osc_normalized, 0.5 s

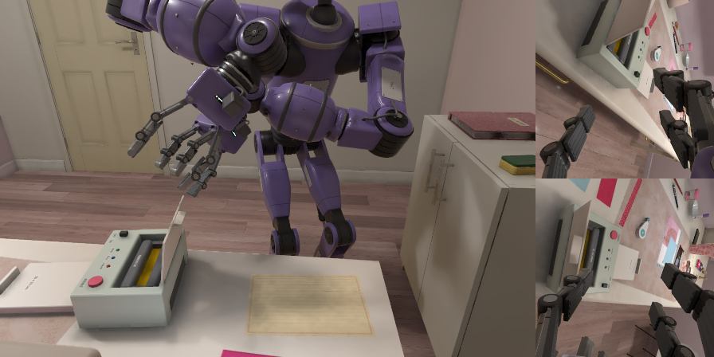R 578 -448 228, 15 -72 -68, -17 -70 70, 80. L 439 -421 137, 47 -68 -56, 31 -46 83, 80. Camera 1139 -411 449, -88 21 -43, 24 97 -1

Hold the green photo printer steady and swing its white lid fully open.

[-0.031, -0.022, 0.015, 0.000, 0.000, 0.000, -0.26, -0.020, 0.031, 0.014, 0.000, 0.000, 0.000, -0.25]
